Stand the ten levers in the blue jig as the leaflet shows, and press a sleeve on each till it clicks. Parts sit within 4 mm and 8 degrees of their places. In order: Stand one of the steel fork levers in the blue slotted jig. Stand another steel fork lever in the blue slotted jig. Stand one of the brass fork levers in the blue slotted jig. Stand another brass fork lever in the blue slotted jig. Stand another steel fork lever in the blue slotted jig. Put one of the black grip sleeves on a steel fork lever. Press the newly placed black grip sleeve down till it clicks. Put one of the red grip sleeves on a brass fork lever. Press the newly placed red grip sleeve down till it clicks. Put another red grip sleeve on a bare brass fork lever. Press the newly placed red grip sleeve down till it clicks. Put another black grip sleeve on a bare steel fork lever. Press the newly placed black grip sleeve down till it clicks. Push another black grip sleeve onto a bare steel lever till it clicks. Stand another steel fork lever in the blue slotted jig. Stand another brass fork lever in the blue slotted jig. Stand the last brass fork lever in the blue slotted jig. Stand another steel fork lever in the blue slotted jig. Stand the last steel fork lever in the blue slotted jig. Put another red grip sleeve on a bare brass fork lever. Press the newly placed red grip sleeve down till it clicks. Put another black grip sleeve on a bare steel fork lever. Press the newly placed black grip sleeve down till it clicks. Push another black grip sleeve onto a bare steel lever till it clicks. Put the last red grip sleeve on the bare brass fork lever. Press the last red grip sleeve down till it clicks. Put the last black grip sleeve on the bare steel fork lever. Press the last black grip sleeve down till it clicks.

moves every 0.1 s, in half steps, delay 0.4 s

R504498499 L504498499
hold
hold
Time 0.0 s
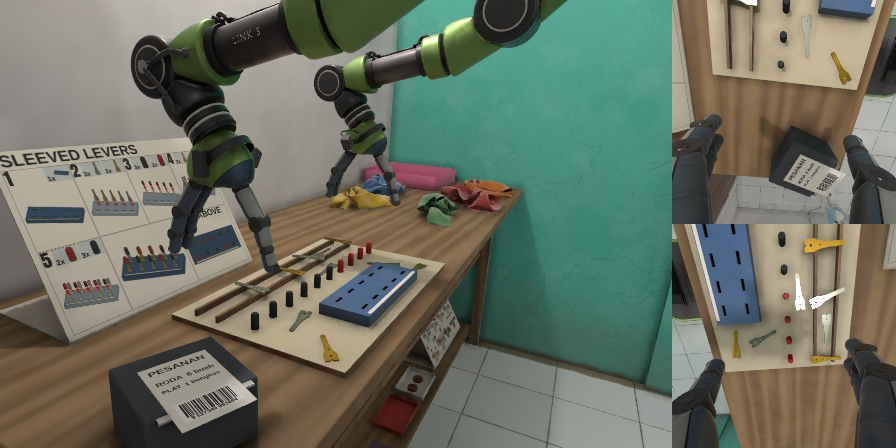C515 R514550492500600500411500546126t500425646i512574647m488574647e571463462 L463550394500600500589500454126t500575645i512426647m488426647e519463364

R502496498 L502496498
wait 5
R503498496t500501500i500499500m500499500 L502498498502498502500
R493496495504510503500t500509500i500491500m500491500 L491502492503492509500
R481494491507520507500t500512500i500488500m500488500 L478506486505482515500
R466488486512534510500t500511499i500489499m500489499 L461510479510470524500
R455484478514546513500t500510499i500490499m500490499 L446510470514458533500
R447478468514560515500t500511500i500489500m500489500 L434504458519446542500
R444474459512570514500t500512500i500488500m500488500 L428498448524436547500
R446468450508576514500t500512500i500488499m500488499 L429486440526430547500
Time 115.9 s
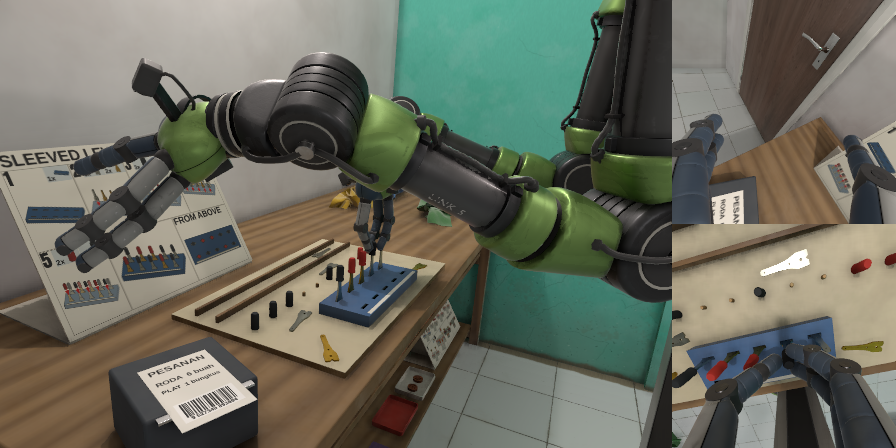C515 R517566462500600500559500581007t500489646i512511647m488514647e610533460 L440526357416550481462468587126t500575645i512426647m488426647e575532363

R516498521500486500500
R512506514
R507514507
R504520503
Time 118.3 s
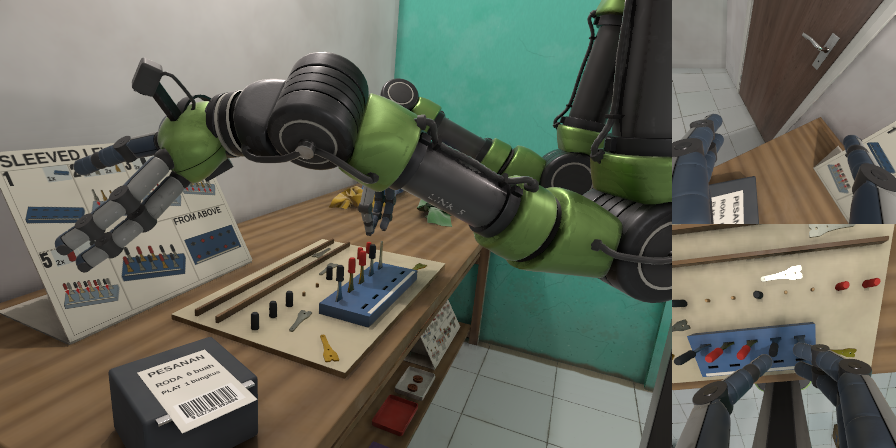C515 R518559466500600500548500588022t500479646i512518647m488518646e605532462 L440526357416550481462468587126t500575645i512426647m488426647e575532363

R455532500502510502500
R482528499
R494528499
R500528500
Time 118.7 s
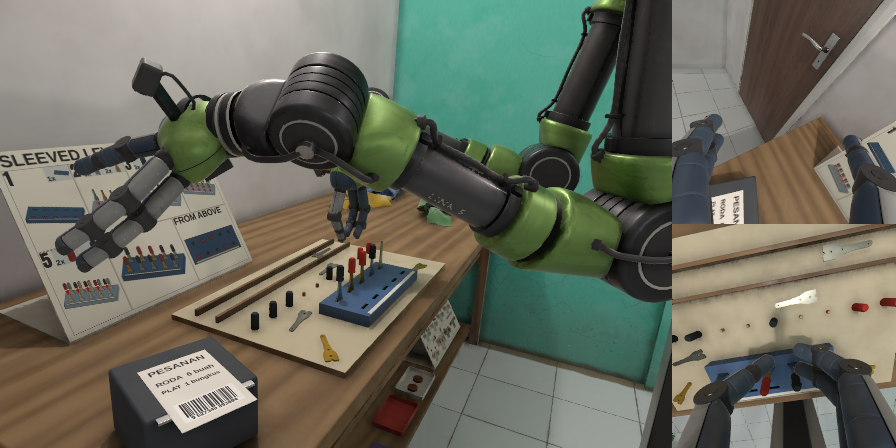C515 R503564467501600500555500583020t500481646i512518647m488518646e594530464 L440526357416550481462468587126t500575645i512426647m488426647e575532363

R500524500
hold
R502506500
hold
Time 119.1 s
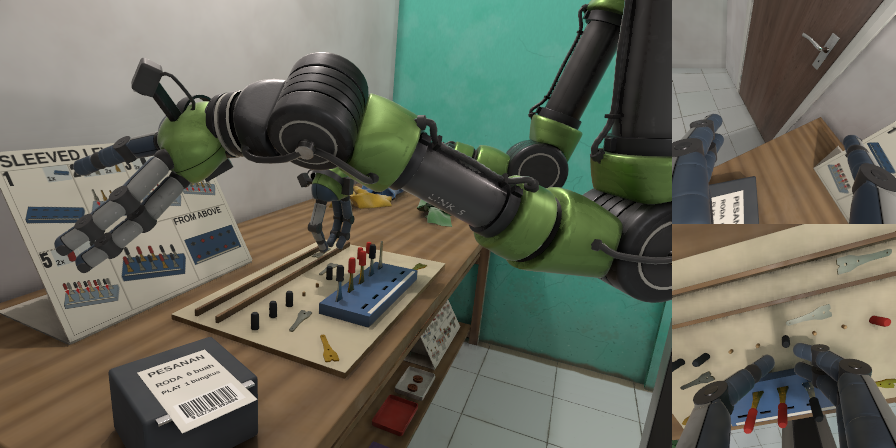C515 R497570466500600500559500581020t500481645i512518647m488518646e591529464 L440526357416550481462468587126t500575645i512426647m488426647e575532363

hold
hold
R502514500
R502528500
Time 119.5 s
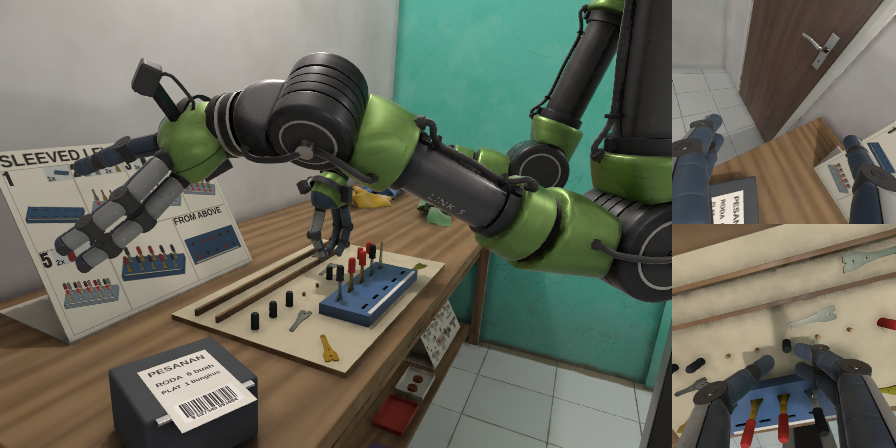C515 R497573466500600500559500581020t500481645i512518647m488518646e591529464 L440526357416550481462468587126t500575645i512426647m488426647e575532363

R502538500
R502538502
R502532502
R502524500
